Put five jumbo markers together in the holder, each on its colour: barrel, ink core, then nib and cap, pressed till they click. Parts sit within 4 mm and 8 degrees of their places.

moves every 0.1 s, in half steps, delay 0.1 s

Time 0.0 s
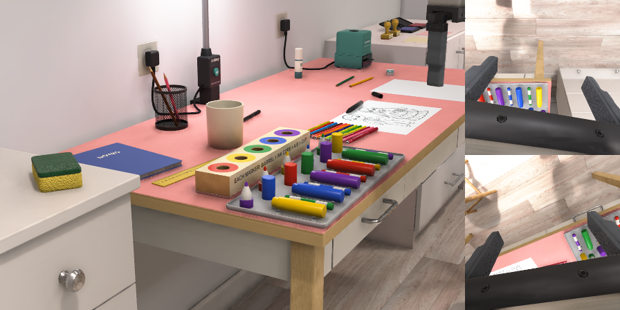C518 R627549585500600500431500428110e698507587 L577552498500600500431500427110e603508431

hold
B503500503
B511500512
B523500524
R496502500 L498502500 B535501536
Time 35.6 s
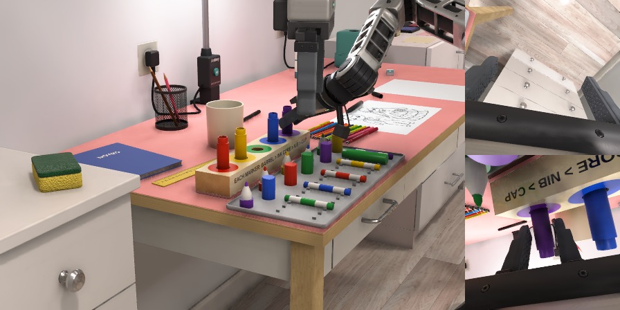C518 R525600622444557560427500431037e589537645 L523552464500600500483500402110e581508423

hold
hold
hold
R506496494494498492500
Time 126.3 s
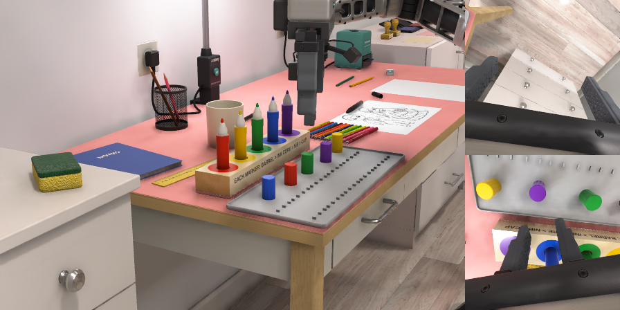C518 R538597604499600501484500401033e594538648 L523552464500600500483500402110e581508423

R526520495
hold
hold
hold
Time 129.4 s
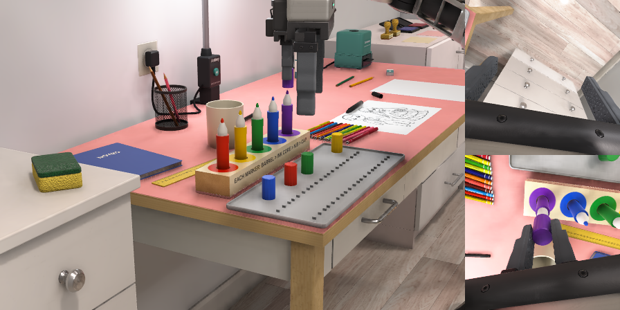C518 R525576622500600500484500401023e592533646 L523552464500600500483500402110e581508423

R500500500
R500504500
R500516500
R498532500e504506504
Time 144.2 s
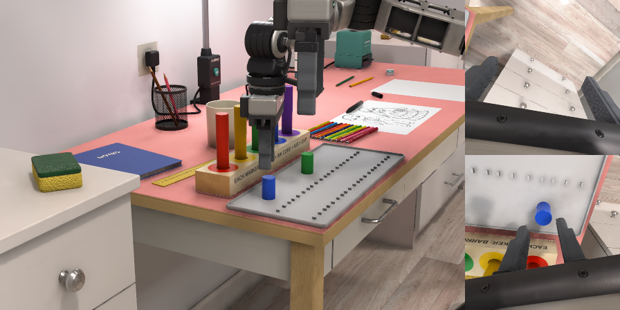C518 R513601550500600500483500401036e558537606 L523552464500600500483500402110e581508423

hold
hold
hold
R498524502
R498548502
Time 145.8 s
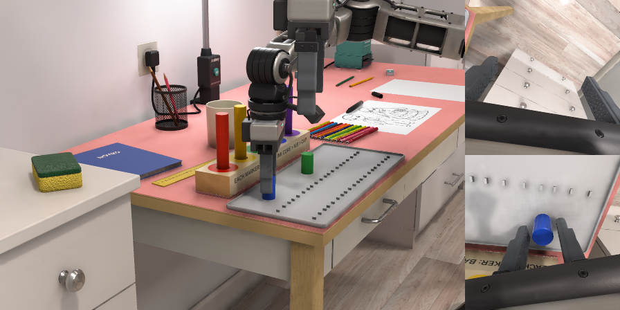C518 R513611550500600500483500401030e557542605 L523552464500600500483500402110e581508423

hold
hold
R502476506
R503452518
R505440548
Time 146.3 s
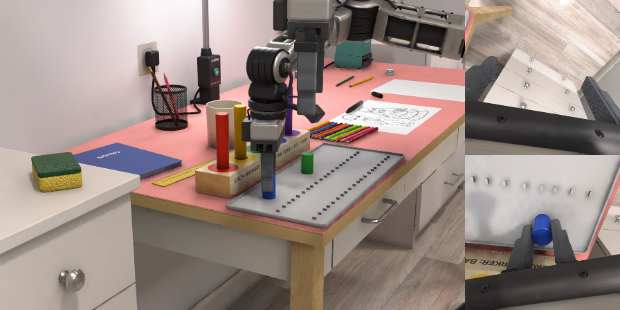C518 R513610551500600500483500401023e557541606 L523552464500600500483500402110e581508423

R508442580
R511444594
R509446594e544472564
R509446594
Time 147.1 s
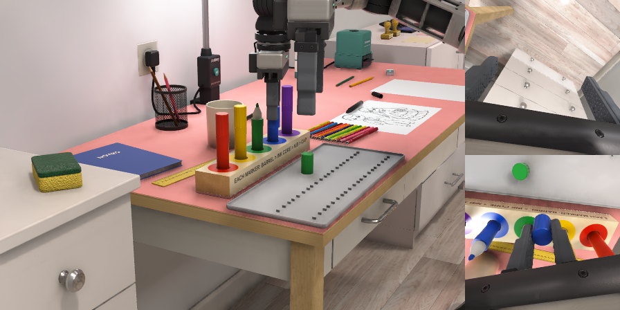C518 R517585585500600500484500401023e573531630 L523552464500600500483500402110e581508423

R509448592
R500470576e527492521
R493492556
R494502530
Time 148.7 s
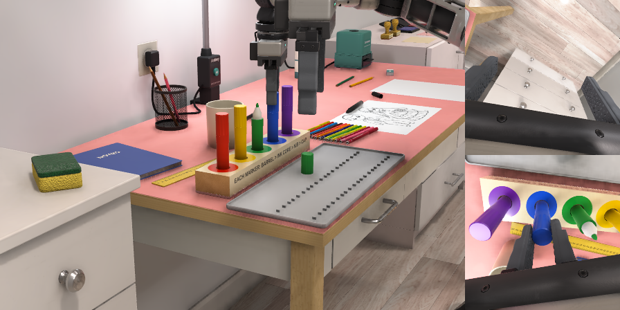C518 R517585607500600500484499401023e582534639 L523551464500600500482500402110e581508423

hold
R500544502
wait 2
R500522502498500496504
R500504502498500496513
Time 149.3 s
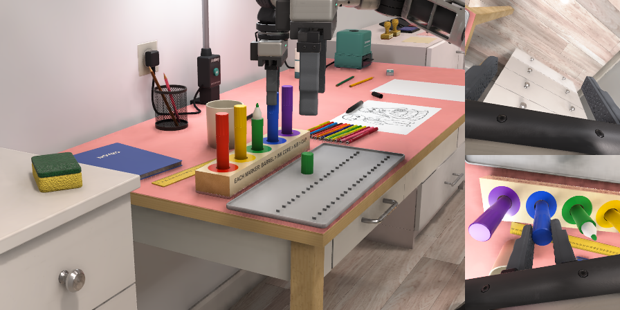C518 R517586607499600500483500401023e582535639 L523552464500600500483500402110e581508423

R500500502
R500484500500500502500
R500470500
R500452498e504474492
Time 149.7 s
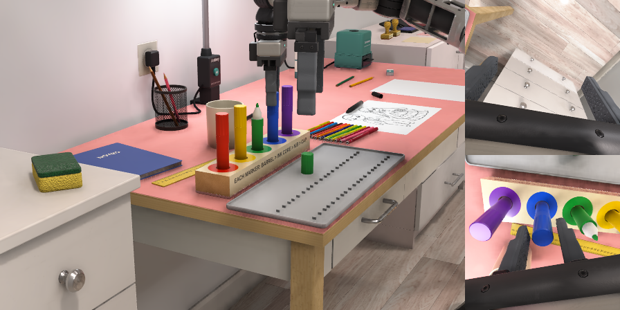C518 R517585607501600499484499401036e582535639 L523552464500600500483500402110e581508423

R511436483
R526442463
R539484444
R546532433
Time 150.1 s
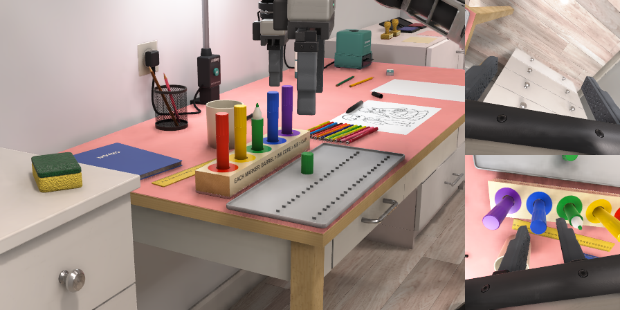C518 R520574604500600499483499401036e583529637 L523552464500600500483500402110e581508423

R548558431
R547566435500500500500
R537578448e492516500
R526586463e488520499
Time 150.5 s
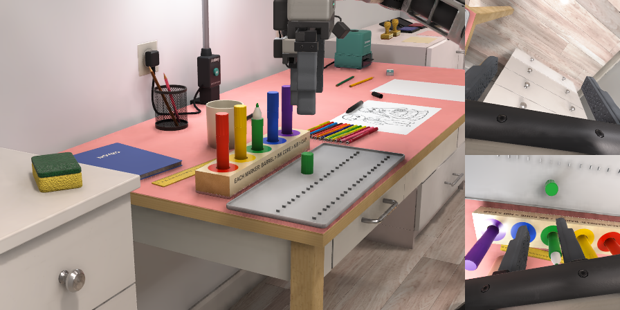C518 R529583590500600500483500401036e583531638 L523552464500600500483500402110e581508423

R515580479
R506564492
R502536498
R500514500
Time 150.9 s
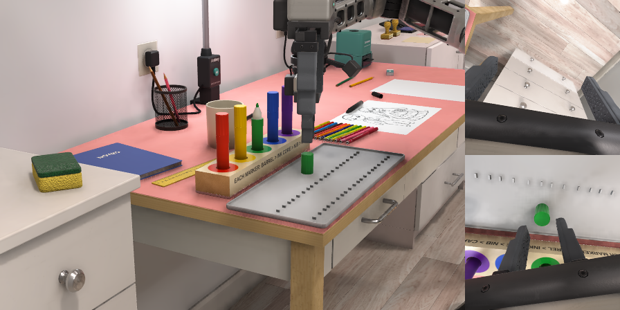C518 R533598585500600500483500401036e580536638 L523552464500600500483500402110e581508423

hold
hold
R500524502
R500546502
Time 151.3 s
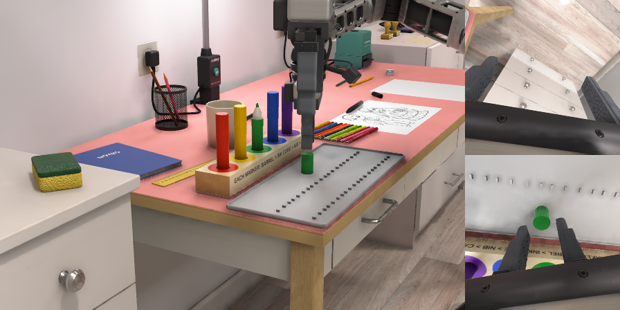C518 R533602584500600500483500401036e580537638 L523552464500600500483500402110e581508423

R500550502
R500534500
R500518500
hold
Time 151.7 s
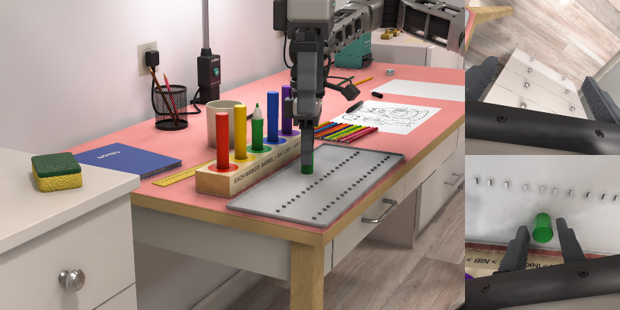C518 R533610585500600500483500401036e579541639 L523552464500600500483500402110e581508423

hold
R500500500500500500476
hold
hold
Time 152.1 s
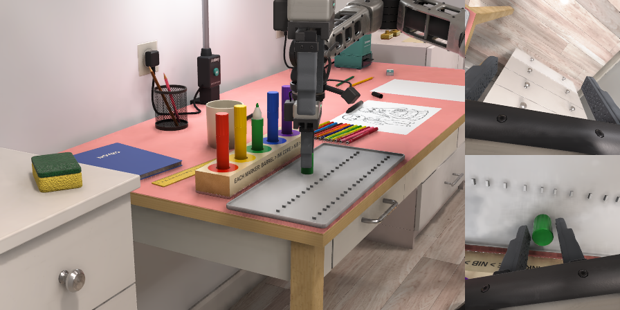C518 R533611585500600500483500401023e579541639 L523552464500600500483500402110e581508423

hold
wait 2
R498474500
R490444501e504474496
R474420505e501464490
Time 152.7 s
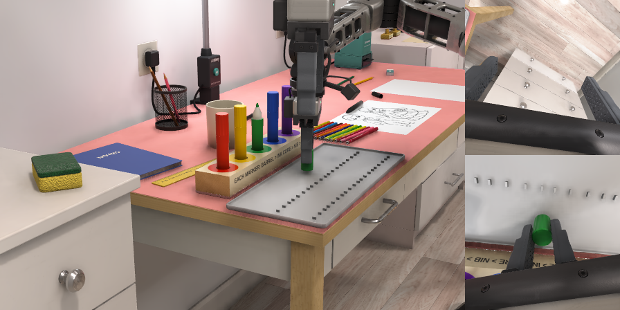C518 R533607585500600500483500401022e579540639 L523552464500600500483500402110e581508423

R459408510e495462482
R451402513e491464476
R449402511e486464471
R445410515
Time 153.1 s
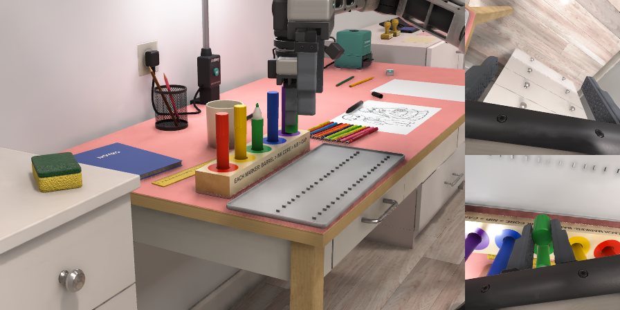C518 R525591587500600499483500401022e579533635 L523552464500600500483500402110e581508423

R439422519
R439458525
R445492527
R467506520
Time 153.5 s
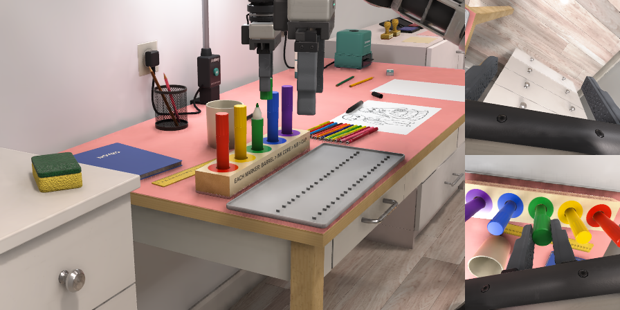C518 R513575590501600499483499401022e574528628 L523552464500600500483500402110e581508423

R488504509
R498500502
hold
R500504500
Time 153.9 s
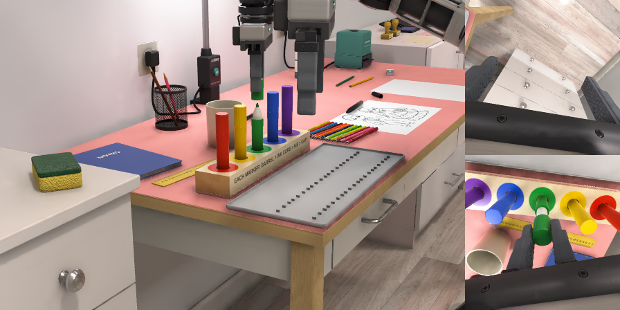C518 R509576593500600500484500401022e572529627 L523552464500600500483500402110e581508423

R500516500
R500532502
R498542502
R500542500
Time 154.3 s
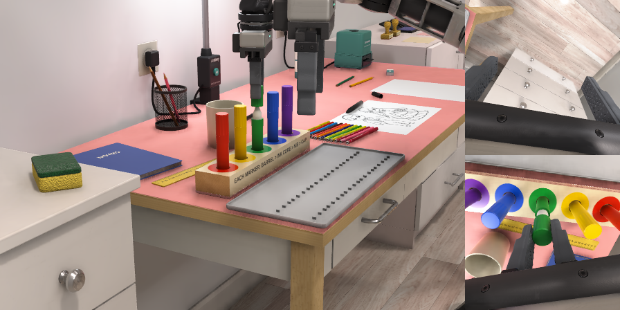C518 R509579593500600500483500401022e572530627 L523552464500600500483500402110e581508423

R500540498
R500538500
R500534500
R500542502
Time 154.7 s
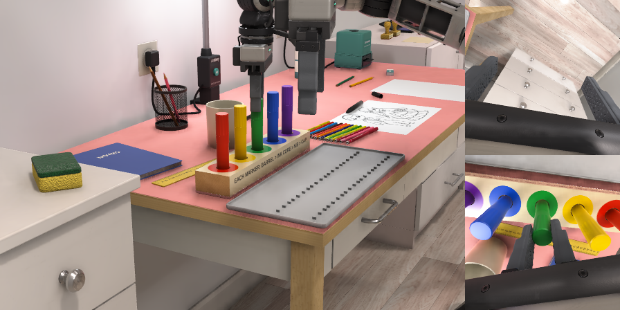C518 R509585593499600500483500401022e572533628 L523551464500600500483500402110e581508423

R500544502
hold
hold
hold
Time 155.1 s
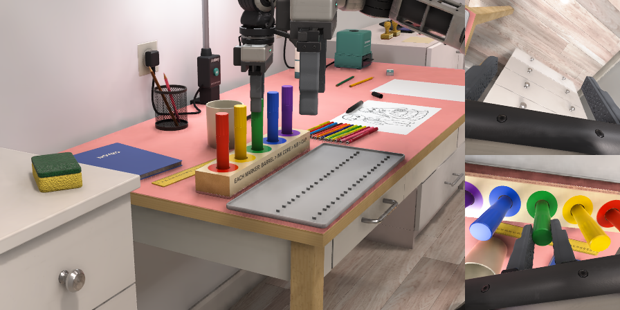C518 R509585593499600500483500401022e572534629 L523552464500600500483500402110e581508423

hold
hold
R500522502500500496504e498500498
R500504502500500496513
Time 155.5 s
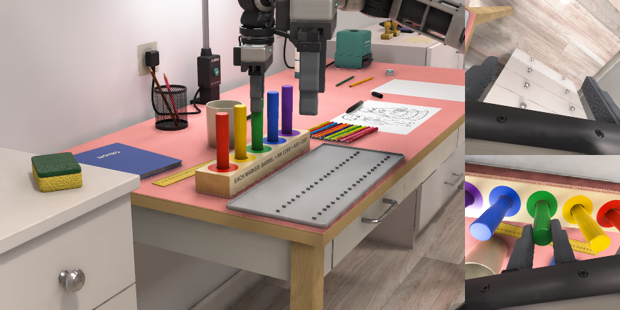C518 R509585593499600500483500401022e572534629 L523552464500600500483500402110e581508423

R500500502
R500484498
R500470498
R504452498500500500511
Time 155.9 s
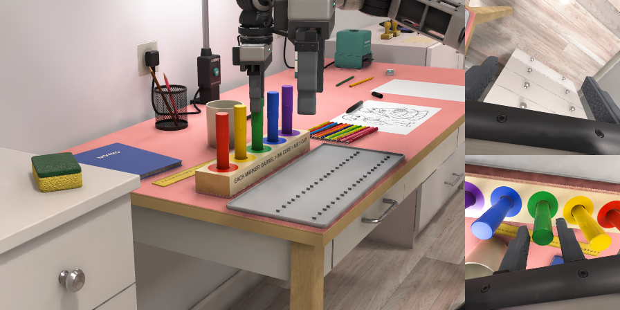C518 R509585593501600500483500401035e572533628 L523552464500600500483500402110e581508423

R527440484
R552442469500500500515
R572454458
R582466455500500500509e533472518
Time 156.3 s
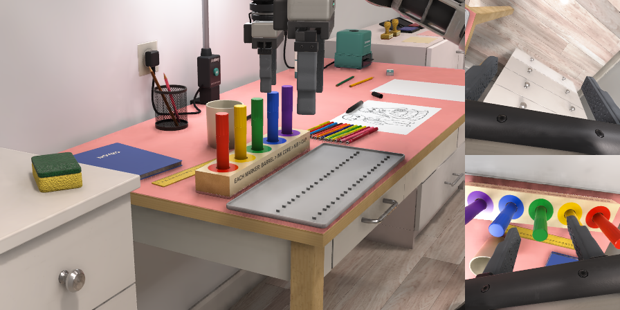C518 R514574590500600500483500401061e574528629 L523552464500600500483500402110e581508423

R572476460e529476512
R556484469e518482507
R531492482
hold
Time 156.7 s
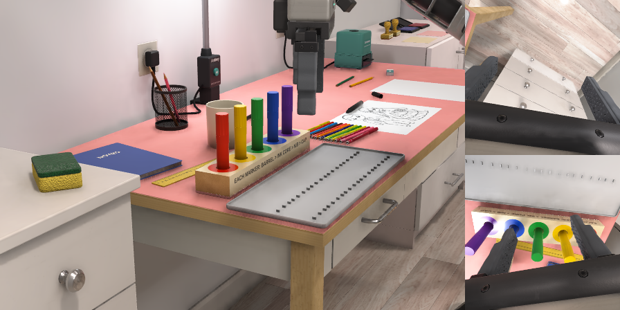C518 R530568581500600500484500401070e580523632 L523552464500600500483500402110e581508423

hold
hold
hold
hold
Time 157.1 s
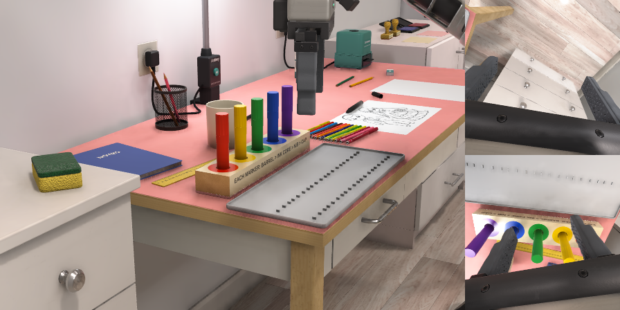C518 R530568581500600500483500401070e581522632 L523552464500600500483500402110e581508423

hold
hold
hold
hold
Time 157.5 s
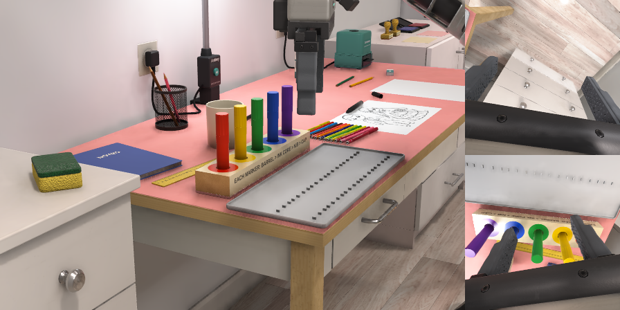C518 R530568581500600500483500401070e581522632 L523552464500600500483500402110e581508423

hold
hold
hold
hold
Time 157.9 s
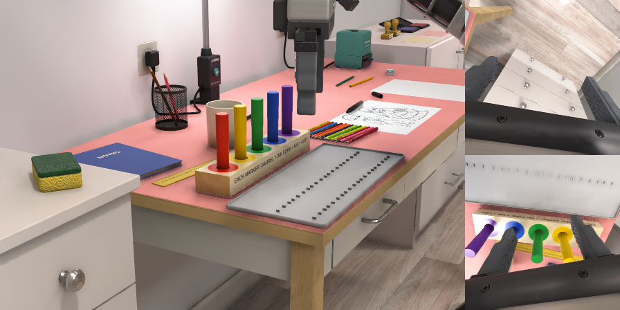C518 R530568581500600500483500401070e581522632 L523552464500600500483500402110e581508423

done
